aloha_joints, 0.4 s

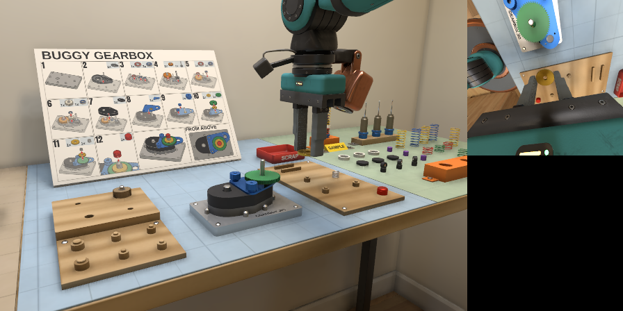R joints 18 -19 123 -1 75 93, 435 -126 899, 0 -1 -100, 93 -36 0, 34. Camera 132 411 1044, 64 -73 -26, -75 -66 0
[0.319, -0.328, 2.153, -0.011, 1.314, 1.626, 0.31]

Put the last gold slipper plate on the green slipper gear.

[0.111, -0.306, 2.107, -0.001, 1.339, 1.831, 0.22]
